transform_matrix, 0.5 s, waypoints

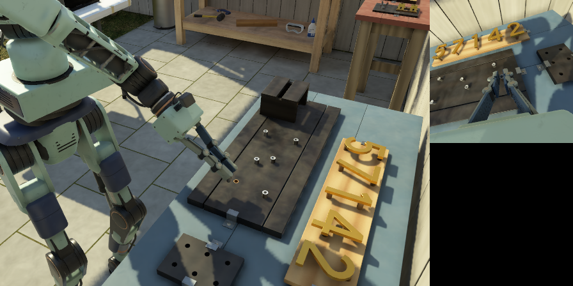R 549 101 79, 76 16 -63, 20 -98 0, 12. Base. Camera 940 -419 633, -51 62 -60, 78 63 0
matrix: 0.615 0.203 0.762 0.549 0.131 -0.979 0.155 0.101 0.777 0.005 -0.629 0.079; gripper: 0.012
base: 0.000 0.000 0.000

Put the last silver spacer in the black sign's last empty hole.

matrix: 0.604 0.270 0.750 0.543 0.174 -0.963 0.206 0.134 0.777 0.006 -0.629 0.066; gripper: 0.001
